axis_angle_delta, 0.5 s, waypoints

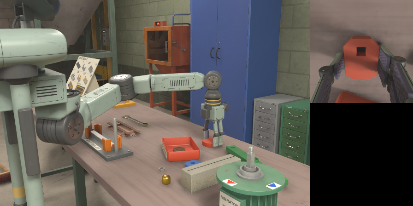R 815 -51 21, 0 0 -100, 0 -100 0, 54. Base. Camera -36 -959 469, 52 82 -23, 84 -54 -2

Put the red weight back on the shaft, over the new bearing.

position: 0.0 0.0 4.1; rotation: -0.13 0.21 -0.97 0.8; gripper: 4.4
base: 0.0 0.0 0.0
